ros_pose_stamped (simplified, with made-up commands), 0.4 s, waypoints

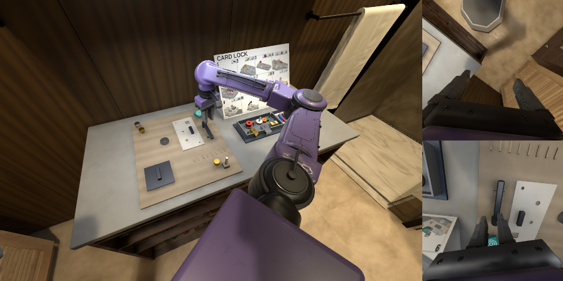R 433 -483 76, 0 0 -100, 24 97 -1, 23. L 408 190 228, 0 0 -100, 0 100 0, 94. Base. Head -53 49. Camera 97 -62 549, 39 -52 -76, -80 -60 0
right_pose: {position: {x: 0.4333, y: -0.4830, z: 0.0764}, orientation: {x: -0.121, y: -0.993, z: 0.002, w: 0.001}}
right_gripper: {position: 0.0230}
left_pose: {position: {x: 0.4079, y: 0.1903, z: 0.2283}, orientation: {x: -0.001, y: 1.000, z: 0.000, w: 0.001}}
left_gripper: {position: 0.0940}
base: {forward: 0.0000, left: 0.0000, turn_left: 0.000}
head: {pan: -0.924, tilt: 0.862}

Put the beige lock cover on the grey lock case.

right_pose: {position: {x: 0.4875, y: -0.4220, z: 0.0524}, orientation: {x: -0.256, y: -0.967, z: -0.001, w: 0.001}}
left_pose: {position: {x: 0.4076, y: 0.1910, z: 0.2276}, orientation: {x: -0.001, y: 1.000, z: 0.000, w: 0.001}}
head: {pan: -0.918, tilt: 0.861}
